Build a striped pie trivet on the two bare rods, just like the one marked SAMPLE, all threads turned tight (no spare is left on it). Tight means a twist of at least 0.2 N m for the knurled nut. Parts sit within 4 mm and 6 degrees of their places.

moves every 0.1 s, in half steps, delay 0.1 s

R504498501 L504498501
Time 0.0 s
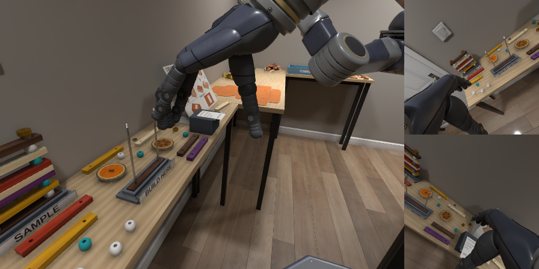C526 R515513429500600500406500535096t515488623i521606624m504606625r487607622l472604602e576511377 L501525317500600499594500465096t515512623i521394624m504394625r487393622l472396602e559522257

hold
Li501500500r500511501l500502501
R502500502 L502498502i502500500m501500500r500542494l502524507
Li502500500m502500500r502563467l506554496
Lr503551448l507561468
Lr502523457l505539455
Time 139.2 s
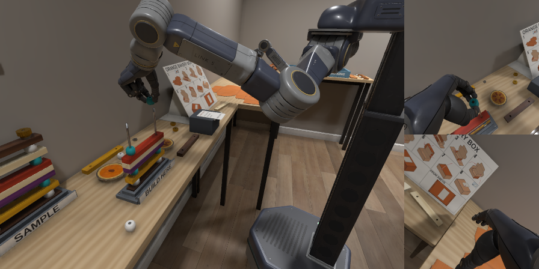C526 R560564583495600503404494527096t515488623i521606624m504606625r487607622l472604602e636566544 L463540394518593532586501449015t516467623i524437625m506436625r490458556l478458551e544527357

L509510503496500503500
L504510501
L502512502
L502512502
L504510501
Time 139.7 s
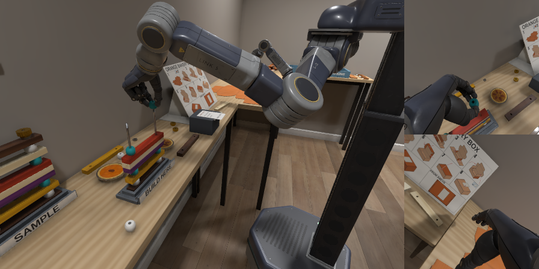C526 R560564583495600503404494527096t515488623i521606624m504606625r487607622l472604602e636566544 L464543394517593531586501449015t516467623i524437625m506436625r490458556l478458551e545530357

L504504499
hold
hold
hold
L502516502
L502536502e508518501
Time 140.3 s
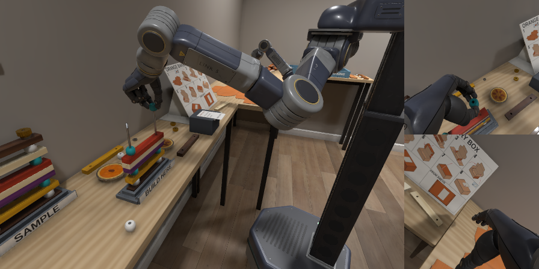C526 R560564583495600503404494527096t515488623i521606624m504606625r487607622l472604602e636566544 L464544394517594531586501449015t516467623i524437625m506436625r490458556l478458551e546531357

L504558501e514526500
L504568499
L504564499
L502550500
L502534500
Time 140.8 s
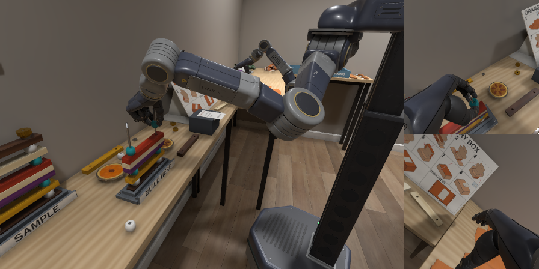C526 R560564583495600503404494527096t515488623i521606624m504606625r487607622l472604602e636566544 L464560394517593531586501449015t516467623i524437625m506436625r490458556l478458551e549539358

L504520501
hold
hold
L502500500
Lt501486495i498509497m500508497r500499500
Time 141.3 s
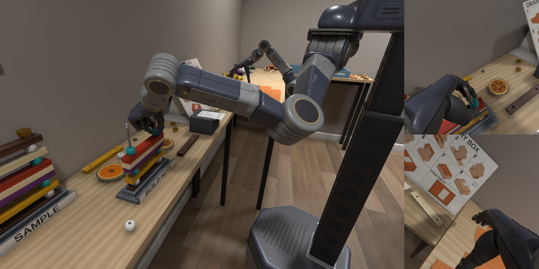C526 R560564583495600503404494527096t515488623i521606624m504606625r487607622l472604602e636566544 L464564394517593531586501449015t516467623i524437625m506436625r490458556l478458551e550541358

Lt500495499i499503499m500503499
Lt500501500i500499500m500499500r500501500
Lt500502500i500498500m500498500r500501500
Lt500503500i500497500m500496500
Lt500503500i500496500m500496500
Lt500508500i500493500m500493500r500500503l501502503
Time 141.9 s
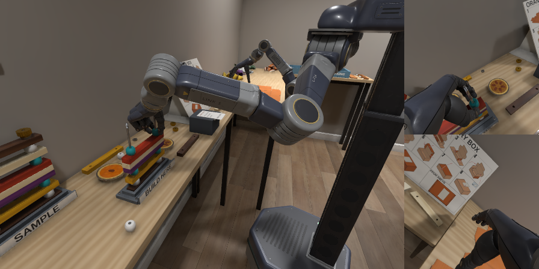C526 R560564583495600503404494527096t515488623i521606624m504606625r487607622l472604602e636566544 L464565394517593531586501449022t515470624i523434625m506433625r490458556l478458551e550541358

Lm500495500r500501503l500501503
Lr500501507l501502506
Lt500503500l500501504
L502494502l500500503
L504478501r500500502l500500502
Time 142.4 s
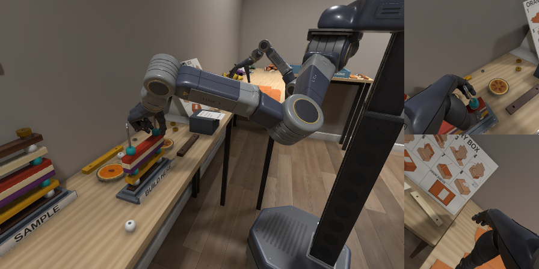C526 R560564583495600503404494527096t515488623i521606624m504606625r487607622l472604602e636566544 L464565394517593531586501449035t515478624i523427625m506428625r490460563l478460557e549541358

L505458505r500500502
L506430515
L513412530l500500501e485460492
L520422554r500500501e489468494
L528446575e492486501
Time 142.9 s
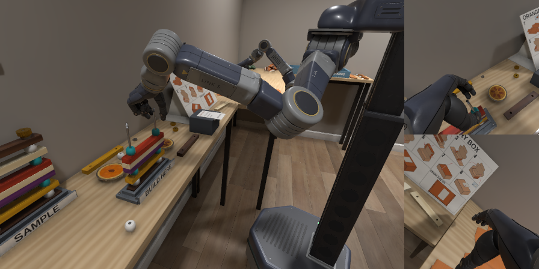C526 R560564583495600503404494527096t515488623i521606624m504606625r487607622l472604602e636566544 L465549399517594531586501449036t515479624i523427625m506428625r490460565l478460559e547534357

L534474592l501501501e493504507
L537496600e496516511
L540512601e494524515
L541520599e494524517
L543526597e493524519
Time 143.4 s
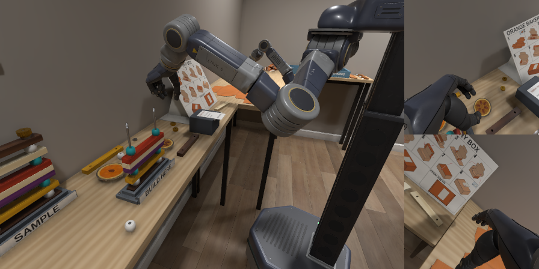C526 R560564583495600503404494527096t515488623i521606624m504606625r487607622l472604602e636566544 L474546425517594531586501449036t515479624i523427625m506428625r491460566l479461560e546537360

L543526597e487522522
L543526597e484518525
L543528597498500502500e480516529
L543528597495500505500e473508532
L545528596493502505500e466502540
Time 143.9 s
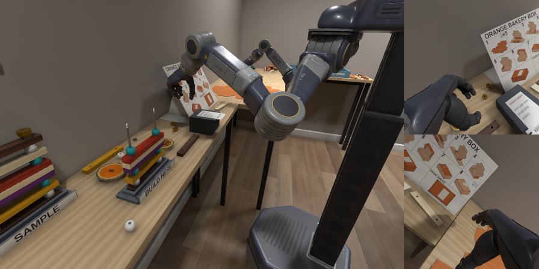C526 R560564583495600503404494527096t515488623i521606624m504606625r487607622l472604602e636566544 L485554451516594530586501449036t515479624i523427625m506428625r491460566l479461560e541542367

L545526596493502505500e461498546
L547526596491500505500
L547528596491500505500
L547526596491500505500
L547526594491500505500e455490580
